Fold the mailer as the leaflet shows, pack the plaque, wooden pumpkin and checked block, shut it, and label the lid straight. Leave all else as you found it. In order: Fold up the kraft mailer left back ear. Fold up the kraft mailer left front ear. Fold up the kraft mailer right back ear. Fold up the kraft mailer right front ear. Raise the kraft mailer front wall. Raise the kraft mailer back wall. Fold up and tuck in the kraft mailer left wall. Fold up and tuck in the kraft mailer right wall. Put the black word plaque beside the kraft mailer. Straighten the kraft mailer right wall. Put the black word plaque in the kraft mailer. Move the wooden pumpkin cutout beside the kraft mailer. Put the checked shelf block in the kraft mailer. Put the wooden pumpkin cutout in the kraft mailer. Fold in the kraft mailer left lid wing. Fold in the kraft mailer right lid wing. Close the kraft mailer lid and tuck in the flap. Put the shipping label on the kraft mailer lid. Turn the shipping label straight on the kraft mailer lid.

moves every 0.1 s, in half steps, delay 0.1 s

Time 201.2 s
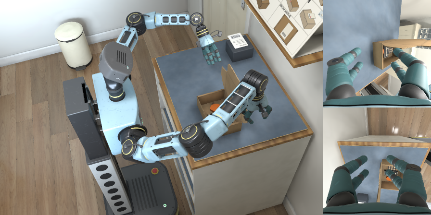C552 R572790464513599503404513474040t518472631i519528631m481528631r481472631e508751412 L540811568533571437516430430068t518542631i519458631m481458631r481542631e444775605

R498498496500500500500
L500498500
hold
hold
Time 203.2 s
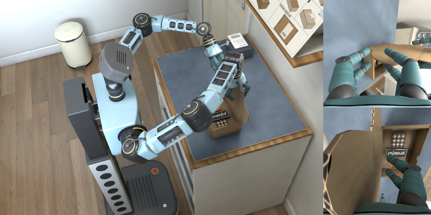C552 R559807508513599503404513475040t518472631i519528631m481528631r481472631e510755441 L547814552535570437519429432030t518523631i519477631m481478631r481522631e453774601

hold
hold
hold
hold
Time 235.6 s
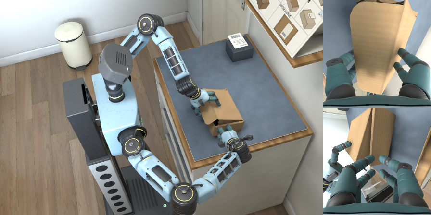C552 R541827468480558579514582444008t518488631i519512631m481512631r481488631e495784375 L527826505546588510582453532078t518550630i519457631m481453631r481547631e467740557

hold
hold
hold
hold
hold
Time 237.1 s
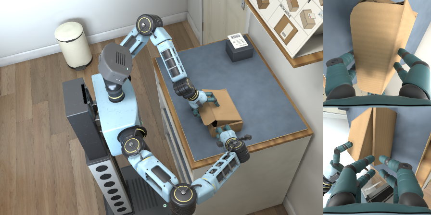C552 R539827470480557579514582444008t518488631i519512631m481512631r481488631e494784374 L526827505548587511581451532078t518550630i519457631m481453631r481547631e467739556

R491532548
R494532534
R495526518 L499504503496500506500
R497522508 L500500504495500509500
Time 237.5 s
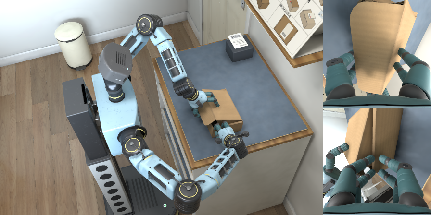C552 R538832476479557579514582445008t518488631i519512631m481512631r481488631e498784378 L526827505548587511581451532078t518550630i519457631m481453631r481547631e467739555

R498518505 L503496505495498513500
R500514504 L509486505493498523500i500508500m500512500r500487500
L514476507491498533500
Rt500501499 L519468507488498541500i500507500r500488500
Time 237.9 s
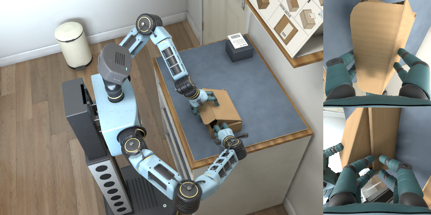C552 R537834476479557580514582445009t518487632i519512631m481512631r481488631e499785378 L526825505543590510584456532077t518550630i519457631m481452630r481547631e467739557

L522462510485498544500t500488501m500511500
L524462509484500547500i500506500
Rt501502500 L525464511485500549500t500489501r500489501
L525468511486500546500
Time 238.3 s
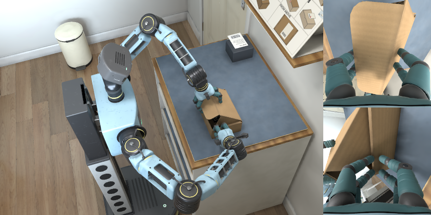C552 R538834476479557580514582445009t518487631i519512631m481512631r481487631e499786378 L529818506523597505591476534077t518550630i519456631m481452630r481547630e470744561

Rr500501500 L524474509488500541500m500511501r500490501
Rt500503499 L519482507489498534500
Rr500502500 L514490507492498526500r500489500
Li500508500m500512501
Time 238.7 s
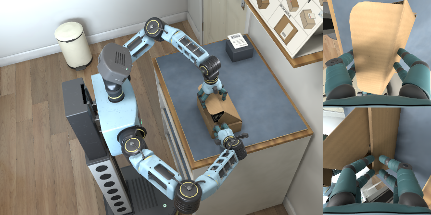C552 R538834476479557580514582445008t519487631i519512631m481512631r481487631e499786378 L532813507505600500594496535078t518550630i519456631m481451630r481547631e475749560

L504502505t500488501m500514501r500488500
Rt501503499r500502499 Li499509500
hold
hold
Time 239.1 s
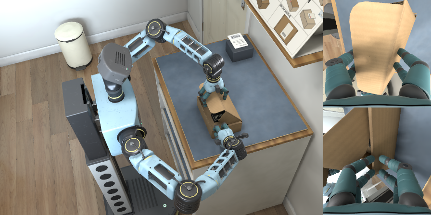C552 R538834476479557580514582445008t519487631i519512631m481512631r481488631e499786378 L533812507501600499594499535078t518550630i519456631m481451630r481547630e476751559

L502504510499512507500t500494500i500504500m500507500r500494500
Rr500502500 L505500515499522507500t501500500i500499500m500499500r500499500
Rt500503500 L502496514500520509500t500502500i500498500m500497500r500502500
L499494512498514510500t500505500i500497500m500495500r500504500
L494490507498506510500t499511500i500489500m500490500r500511500
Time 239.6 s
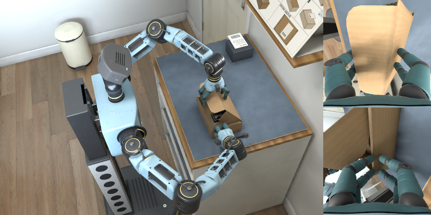C552 R538834476479557580514582445008t519487631i519512631m481512631r481487631e499786378 L533811508500600499596501527081t519550630i519453630m481450630r481548630e476752559

Rt500504499 L493488503497502512500t500508500i500487500m500492500r500512500
L491482500495502518500t500504500r500508500
L491480500493500523500t500499501i500496501r500502501
Rr500502500 L493478499493500528500t500499501i500500501
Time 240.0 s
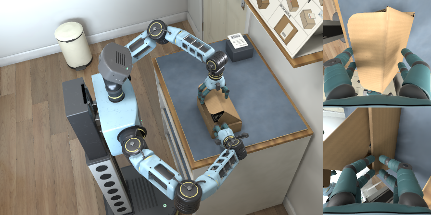C552 R538834476479557580514582445007t518488631i519512631m481512631r481488631e499786378 L532809509493600498597508525102t518559630i519441631m481442631r481560630e477753558

Rt501503499 L494478501493500528500m500500501r500498501
L496482502494500525500
L499486503495500518500
L499494503497500512500i500501499
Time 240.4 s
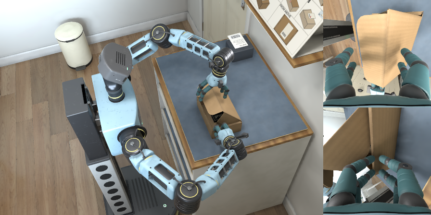C552 R538834476479557580514582445007t519488631i519512631m481512631r481488631e499785378 L531806508478597494594523524101t518558631i519441632m481441631r481559631e480756555

hold
hold
Rr500503500
hold
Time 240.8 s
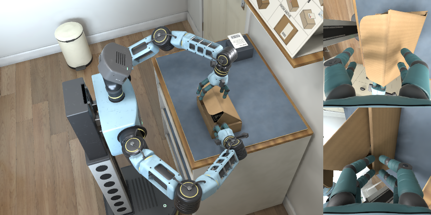C552 R538834476479557580514583445007t519488631i519512631m481512631r481488631e499785378 L531805508473596493593528524100t518558631i519442631m481442631r481558631e481757553

hold
hold
hold
L502500504
Rr500502499
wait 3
L501502502501500497500t500488500i500512501m500511500r500488500
L501504502502500495500
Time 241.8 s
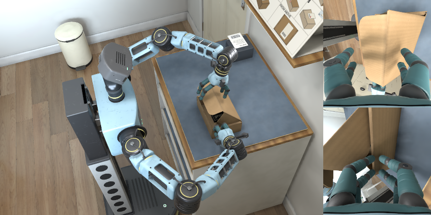C552 R538834476479557580514583445007t519488631i519512631m481512631r481488631e499786378 L531805508473596493593528524100t518558631i519442631m481442631r481558631e481757552

Rt500502499 L503504503501500493500t500490500i500506500m500511500r500489500
L504504505501500493500t500496500i500504500m500503500r500496500
L507506506501500497500t501500500i500499500m500499500r500500499
Rt500503499 L509510505501500502500t500496500i500506500m500505500r500495500
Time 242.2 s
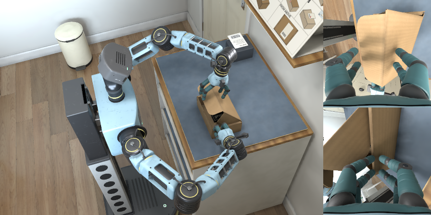C552 R538834476479557580514583445008t519488631i519512631m481512631r481488631e499786378 L532806508476597493594525524079t518546631i519452631m481452632r481547631e481757553

L511514504500500504500t500499500i500502500m500502500r500499500
L511516506498500505500t500496500i500506500m500505500r500494500
L511520506t500501500i500500499m500500499r500501500
L511522506
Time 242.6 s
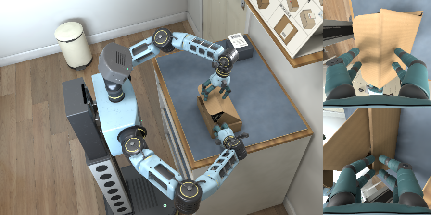C552 R538834476479557580514582445008t518488631i519512631m481512631r481488631e499786378 L534807509474596494593526524073t519544631i519455631m481455632r481544631e482759551

L511524504i500498500m500499500
L511524504
L509522505
L510522507i500501500m500501500
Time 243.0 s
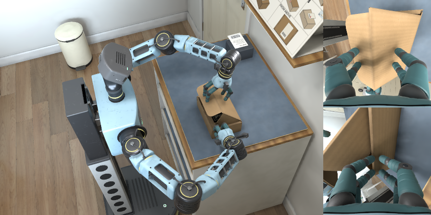C552 R538834476479557580514582445007t518488631i519512631m481512631r481488631e499785378 L536811509473596493593527524076t519545631i519453631m481454631r481545631e483761550

L511524506501500497500i500502500
L514530507502500495500m500502500
Rr500503500 L513532505502500490500i500503500m500503500
L509534505504500485500
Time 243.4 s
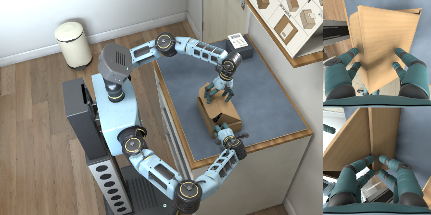C552 R538834476479557580514582445007t518488631i519512631m481512631r481488631e499785378 L538815510474596493593527524077t519545631i519452631m481452631r481545631e484763549

L501536502506500475500i500504500m500504500
L492534502507500468500i500505501e478464543
Rt501502500 L489524501505500473500m500505500
Li500506501
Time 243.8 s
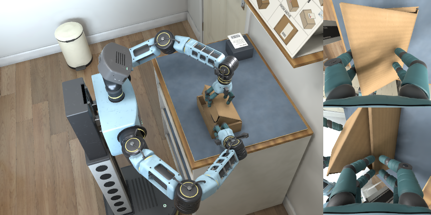C552 R538834476479557580514582445007t518488631i519512631m481512631r481488631e499785378 L539820510485599497596515525077t519545631i519452631m481452631r481545631e483762554

Rr500503499
Li500506500m500505501
Lm500505501
Li500506500m500505501
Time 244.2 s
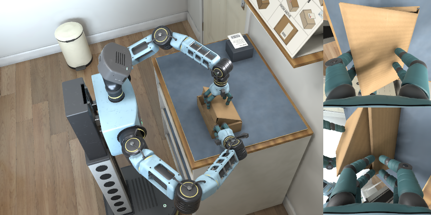C552 R538834476479557580514582445008t519488631i519512631m481512631r481488631e499785378 L538822510492600498596509525076t519545631i519453631m481454631r481545631e481759556

L499506503501500493500
L494514501505500482500m500505500
L489520501506500475500
L486524498505500478500
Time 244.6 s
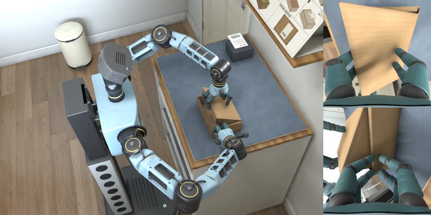C552 R538834476479557580514582445008t519488631i519512631m481512631r481488631e499785378 L537823510497600499597503525075t519545631i519454631m481455631r481545631e480758557

Rt500502499 L486522498502500486500
L488520499
L491516500500500500500
L491514500498500505500m500503501
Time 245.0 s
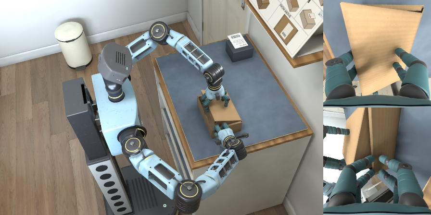C552 R538834476479557580514582445007t519488631i519512631m481512631r481488631e499785378 L535827509505600501597495525075t519546631i519455631m481456631r481546631e478755560

Rt499502499 L494512501
Rr500503498 Lm500502500r500498500
L496510502t500498500r500497501
hold
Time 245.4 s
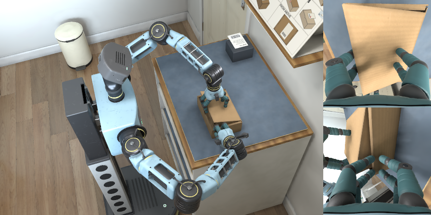C552 R538834476479557580514582445007t518488631i519512631m481512631r481488631e499785378 L535827509504600501597496525076t519548631i519455631m481455632r481548631e478756560

Rt500502500r500504499 Lt500497501r500496501
Lt500496501i500503501
Lt500502501i500497501m500496500r500502501
L496508502t500516501i500483501m500481500r500516501
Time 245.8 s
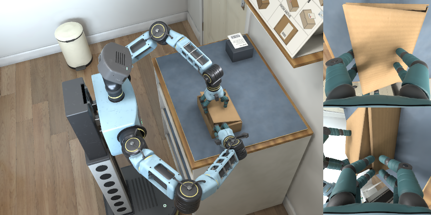C552 R538834476479557580514582445008t518488631i519512631m481512631r481488631e499785378 L534828509505600501597495525077t519548631i519454631m481454631r481548631e478755560

Rt501503500 L496510502t499521500i500478499m500477499r500521500
L496510502t499519498i500481498m500480498r500521498
L494508501t500512497i500492499m500493499r500514497
Rr500504500 L491506500t500502499r500508497
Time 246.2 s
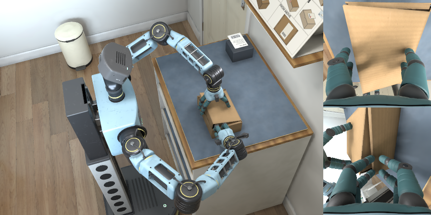C552 R538834476479557580514582445008t519488632i519512631m481512631r481488631e499785378 L534829509503600501597497525112t518569631i519433631m481432630r481569631e479756560

Rt500503499 L491506500t501497501i500502500m500503501r500502499
L491506500500500500500t500494501r500495501
Rr500504499 L489508501501500497500t500494502r500493502
L489512501500500496500t500493502r500492502
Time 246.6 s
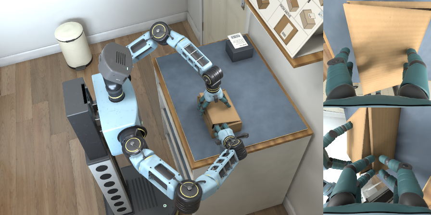C552 R538834476479557580514583445007t519488631i519512631m481512631r481488632e499785378 L533830509503600501597497525112t518570629i519434631m481433631r481572629e479756561

L488512499500500496500t500493502r500492502
L489512501500500496500r500492502
R499502503t500502499 L487510500502500495500t500493502r500493502
R500496496 L481502498502500495500t500493503r500492503
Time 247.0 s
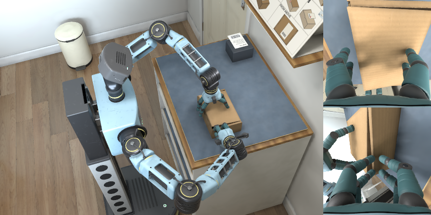C552 R538834476479556580514583445007t519488631i519512631m481512631r481488631e499785378 L532831509507600501597493525112t518568629i519434631m481434631r481569629e478755561

R501484488496500500500 L471492494503500492500
R500464471489502494500 L451486490502500490500t501494503r500493503
R496446458480502490500t500500499r500501499 L433486485503500488500
R488444455469502486500t500499500r500498500 L416490481504500485500t500502500r500502500
